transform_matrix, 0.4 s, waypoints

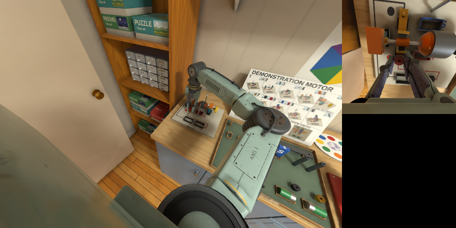R 756 215 59, 0 0 -100, 9 -100 0, 24. Base. Camera 225 42 559, 59 36 -72, 52 -85 0
matrix: 0.996 0.088 0.000 0.756 0.088 -0.996 -0.002 0.215 0.000 0.002 -1.000 0.059; gripper: 0.024
base: 0.000 0.000 0.000

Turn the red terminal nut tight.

matrix: 0.711 -0.703 -0.001 0.756 -0.703 -0.711 0.000 0.213 -0.001 0.000 -1.000 0.060; gripper: 0.016
